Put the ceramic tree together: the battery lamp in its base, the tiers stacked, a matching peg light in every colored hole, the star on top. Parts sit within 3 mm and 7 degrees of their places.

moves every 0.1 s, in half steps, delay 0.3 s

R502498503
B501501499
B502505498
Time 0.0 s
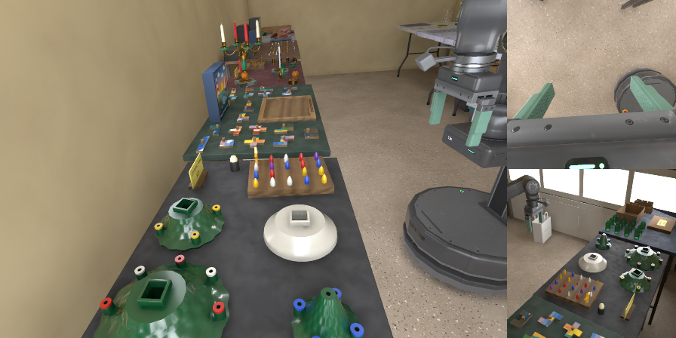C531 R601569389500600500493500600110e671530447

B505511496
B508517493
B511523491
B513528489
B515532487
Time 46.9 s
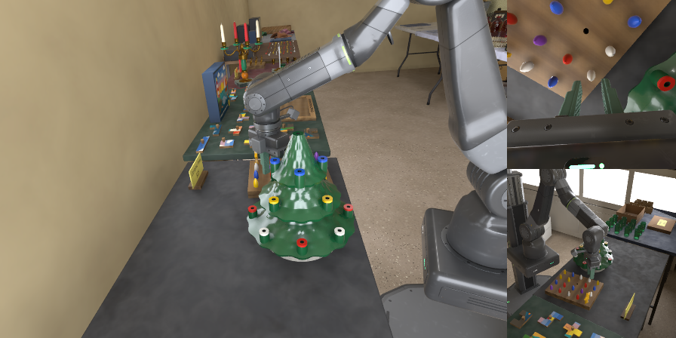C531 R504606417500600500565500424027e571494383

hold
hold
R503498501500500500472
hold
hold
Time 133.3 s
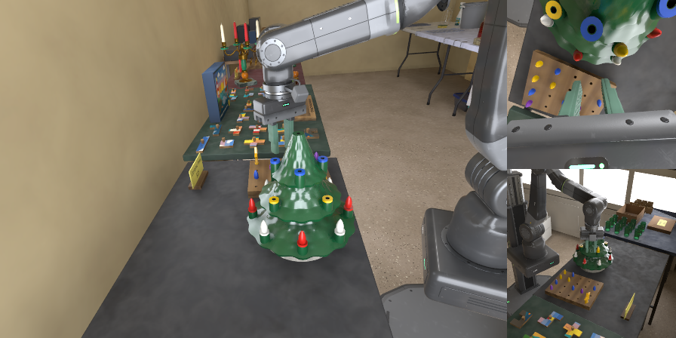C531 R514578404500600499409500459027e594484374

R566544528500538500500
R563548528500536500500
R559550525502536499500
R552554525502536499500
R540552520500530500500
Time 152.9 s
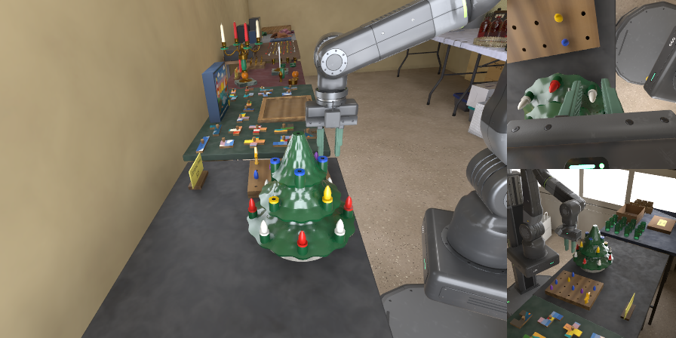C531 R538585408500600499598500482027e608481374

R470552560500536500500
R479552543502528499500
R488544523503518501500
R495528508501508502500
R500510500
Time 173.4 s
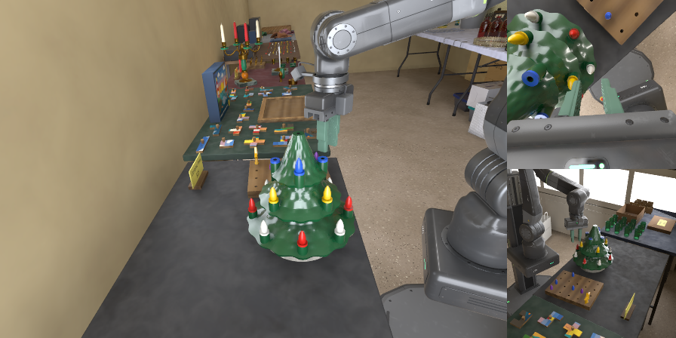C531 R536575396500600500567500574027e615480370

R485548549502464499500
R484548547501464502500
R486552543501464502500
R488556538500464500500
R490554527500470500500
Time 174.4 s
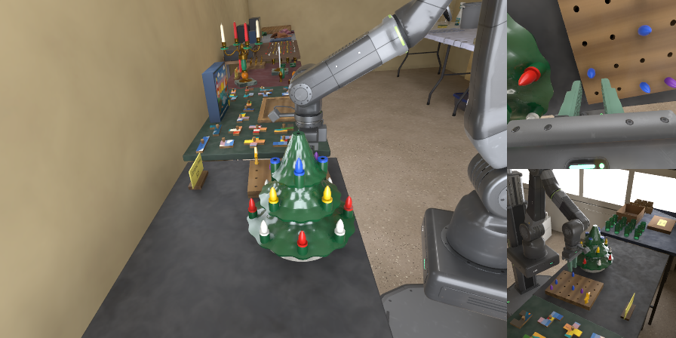C531 R529602417500600500514501599027e591485380

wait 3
R501500497
hold
R502498499
hold
hold
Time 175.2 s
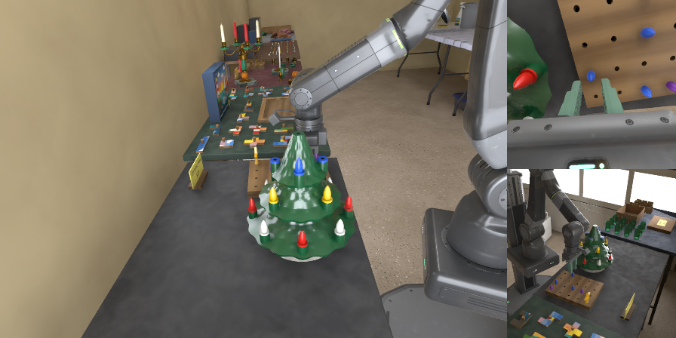C531 R529603417499600500514500599027e591485380

R502520499
R502538499
R502540499
R502530499
R502516499
hold
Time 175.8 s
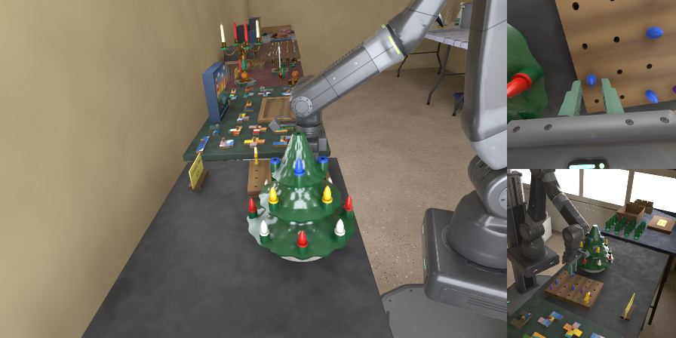C531 R529609417500600500514500599027e587487381

R503500501
R503500501502500499472
hold
hold
R500498500
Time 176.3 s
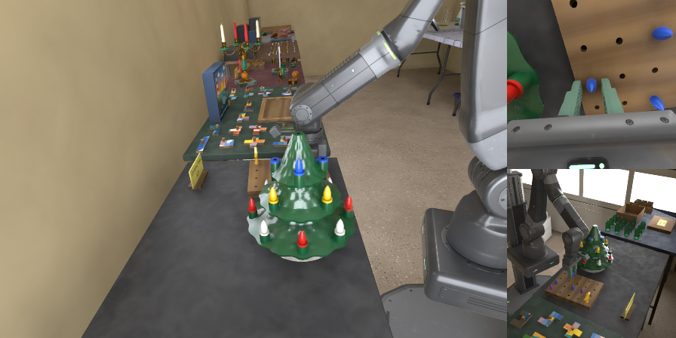C531 R529611417500600500514500599027e585487382

hold
hold
hold
hold
R502468499
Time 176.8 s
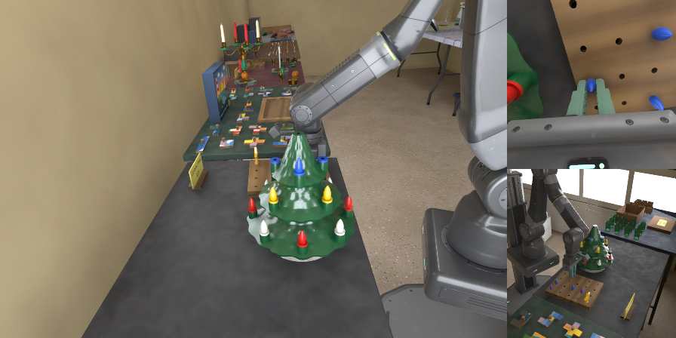C531 R529611417500600500514500599012e585487382

R502436496
R503414482498498501500
R503406466
R506402452500498500500
R508404444
R510406443499498498500
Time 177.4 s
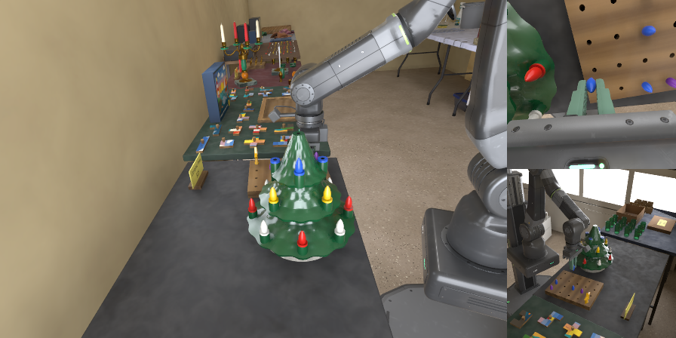C531 R529597414500600500513500599012e593484379

R513408443499498498500
R512410442
R511412436500498500500
R504422425
R499436417497498499500
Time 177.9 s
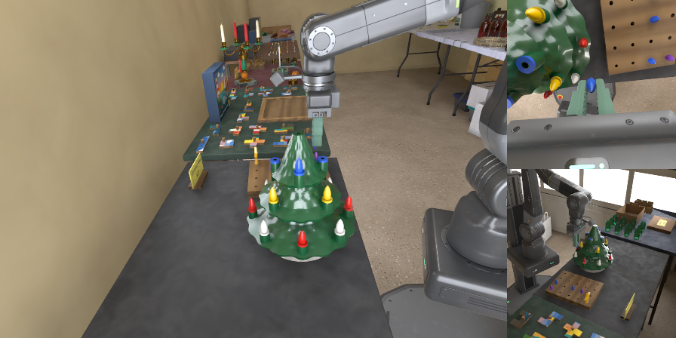C531 R532571399500600500512500599012e612480371

R493464414497498499500
R486490418
R484512442500498500500
R487524470
R494520490
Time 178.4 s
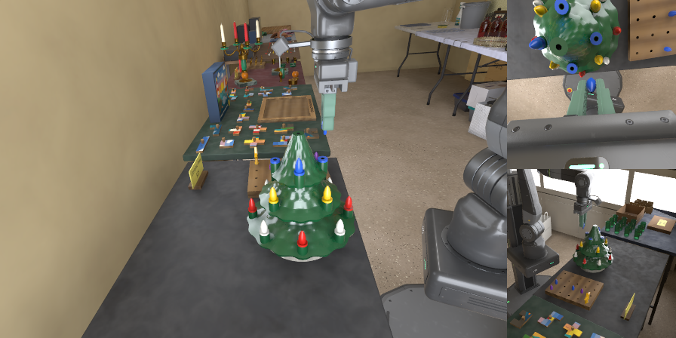C531 R532555376500600500510500599012e622480369

hold
hold
hold
hold
hold
R499500503
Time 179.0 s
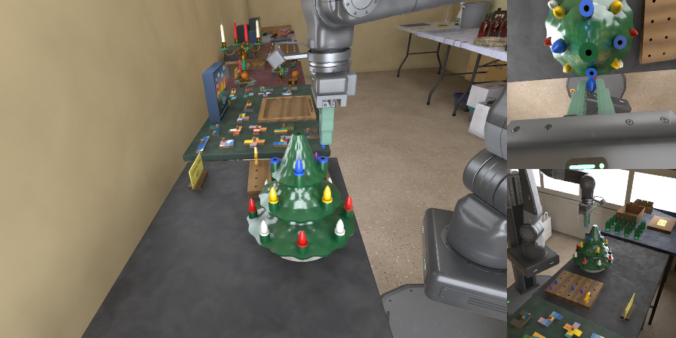C531 R530558372500600500509500600012e620480369

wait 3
R503508501
R503514501
R500510500
hold
hold
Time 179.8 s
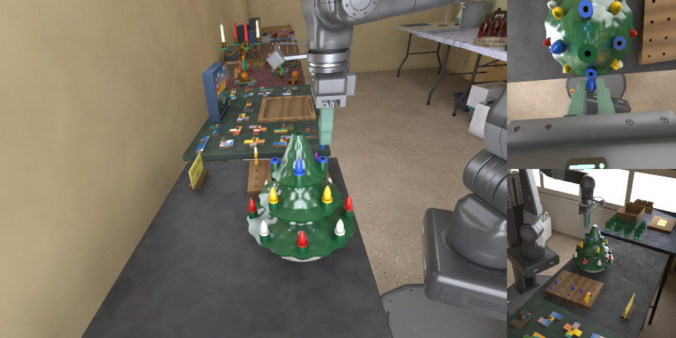C531 R530560372500600500509500600012e620480369

hold
R500510500
R500520500
R500520500
R503516501
R501516502
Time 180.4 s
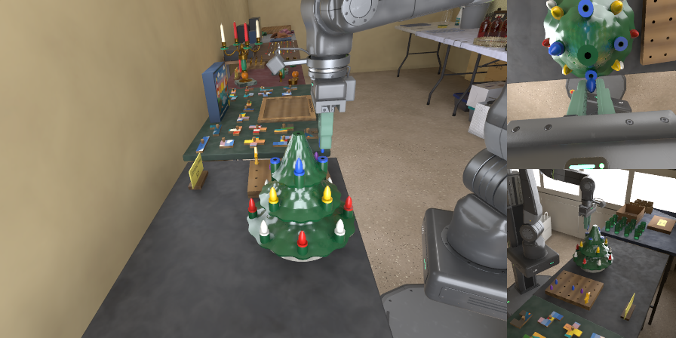C531 R530562372500600500509500600012e619480369

R500518500
R500520500
R500522500
hold
hold
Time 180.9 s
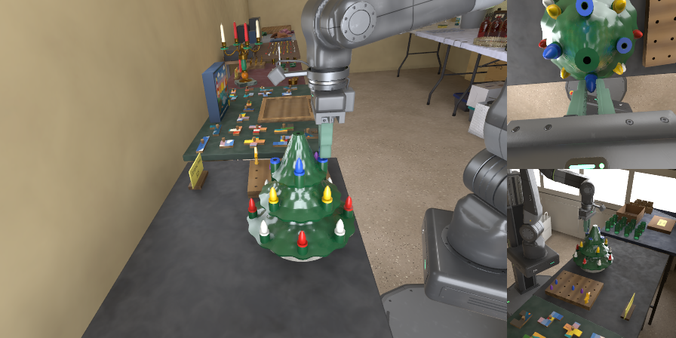C531 R530566372500600500509500600012e618480369

R500506500
R500500500
R500498500
hold
hold
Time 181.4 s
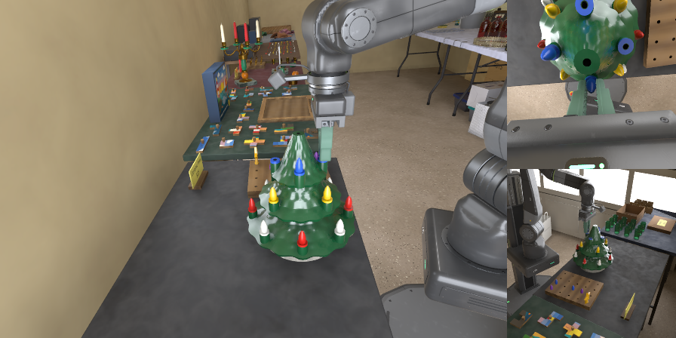C531 R530567372500600500509500600012e617480368

R500498500498500501515
hold
hold
hold
hold
hold
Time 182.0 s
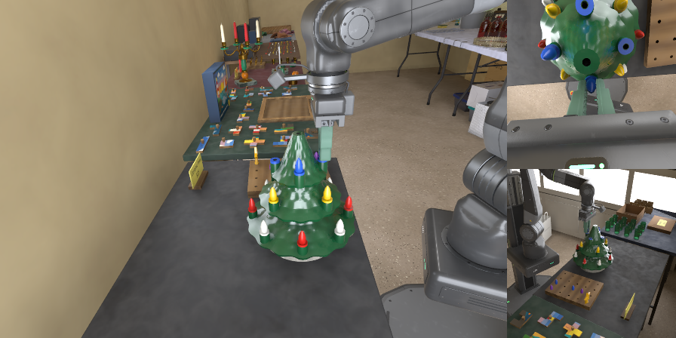C531 R530567372500600500509500600012e617480368

R505488501
R514466503
R517452518500494500500
R513454541500482500500
R505472562500472500500
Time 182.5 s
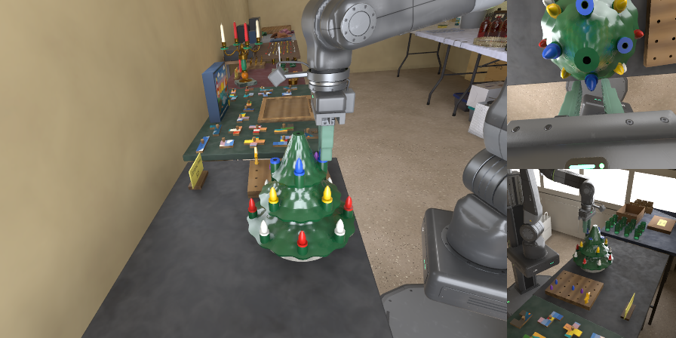C531 R531564372500600500509500600027e620480369

R496494579500468500500
R490514585502466499500
R485528584502464499500
R483536580500464500500
R482544576501464502500
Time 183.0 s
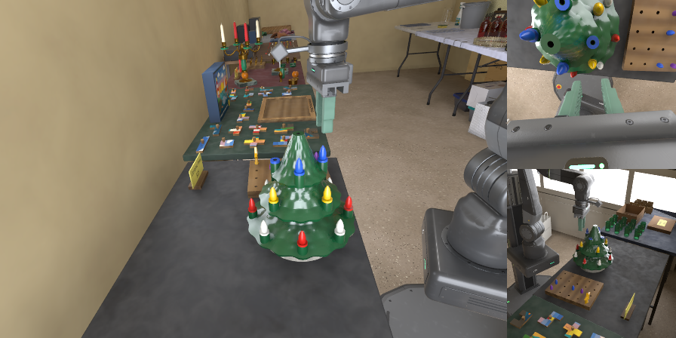C531 R531559389500600499485501599027e619480370

R480550572503464501500
R481554570503464501500
R480554568500464500500
R482554567500464500500
R482556567501466502500
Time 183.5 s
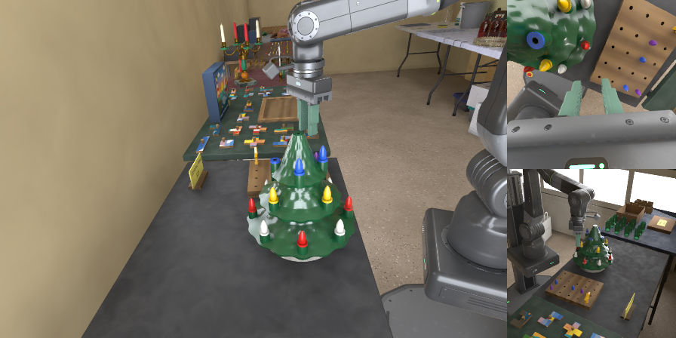C531 R526571410500600500452500588027e605481374

R482554567501466502500
R482554567503464501500
R483556569503464501500
R486558562500466500500
R488560554500466500500
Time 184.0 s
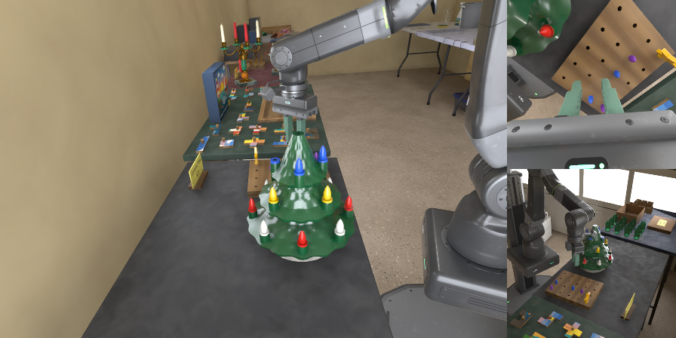C531 R521585426500600499428500570027e593485381

R492556537501472502500
R498542520501484502500
R501526506
hold
hold
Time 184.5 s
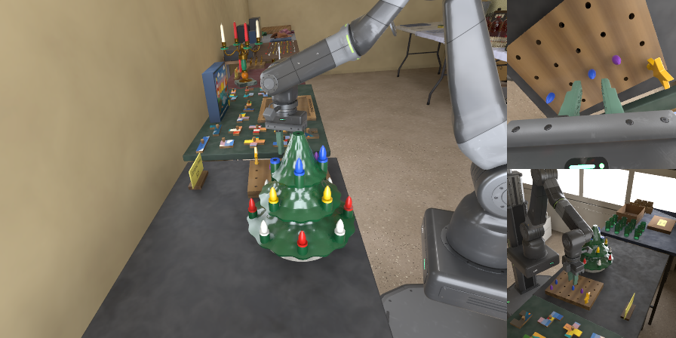C531 R517602441500600499411500545027e578492392

hold
R502500499500498500500
R502502499
R501518497
R501536497
R502538499
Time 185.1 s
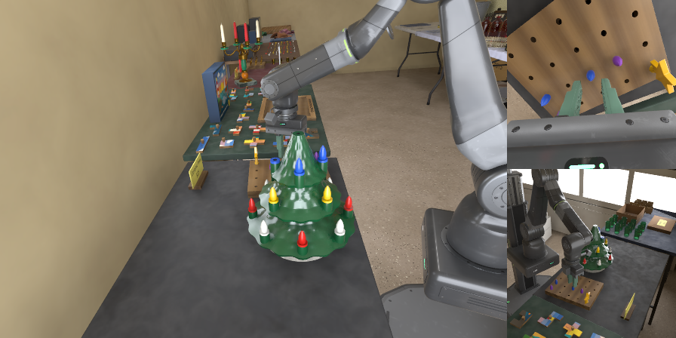C531 R517603441500600500410500544027e577493393

R502528499
R502516499
hold
hold
R502498499500500500472
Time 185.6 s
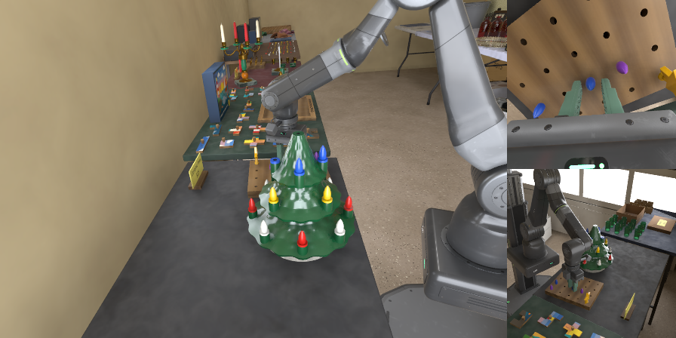C531 R517611441500600499410500544027e574495394

hold
hold
hold
hold
hold
hold
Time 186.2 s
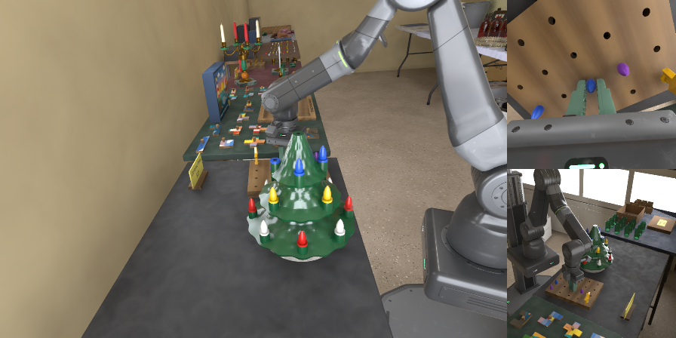C531 R517612441500600499410500544013e573495395

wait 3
R502498496
hold
hold
R502498499
hold
R502494499
R502472499
R501444497
R501424483501496502500
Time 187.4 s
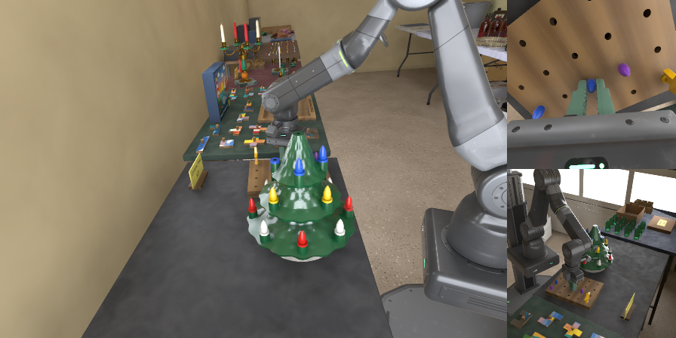C531 R517611440500600499410500544012e574495394

R501414467500492500500
R503412450500488500500
R503418438500486500500
R504420432500486500500
R502422433500486500500
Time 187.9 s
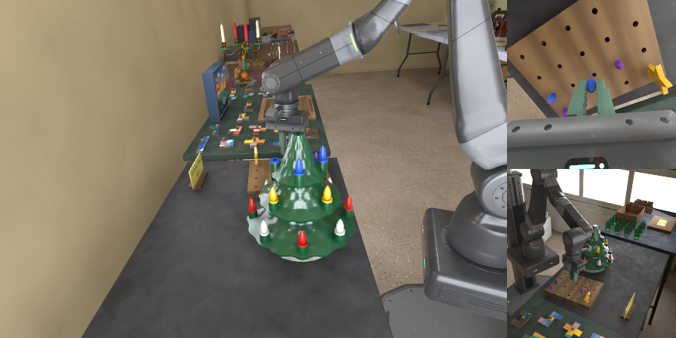C531 R517596437500600500409500541012e581490389

R503420435500486500500
R503420435499486498500
R503424431499486498500
R502430425498486501500
R502440417498486501500
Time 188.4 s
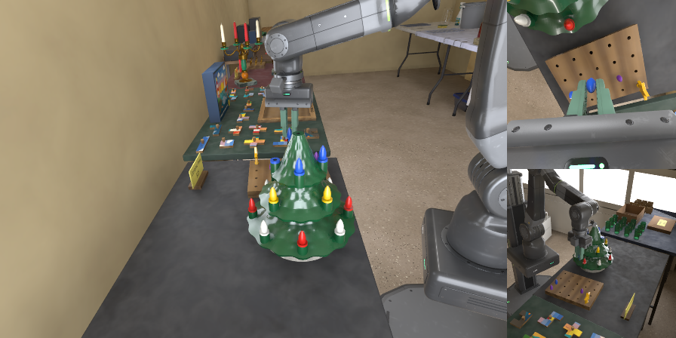C531 R518572418500600501404499528012e597483377

R504452414500488500500
R503472415500488500500
R501494420497488499500
R500512444497492499500
R500522469
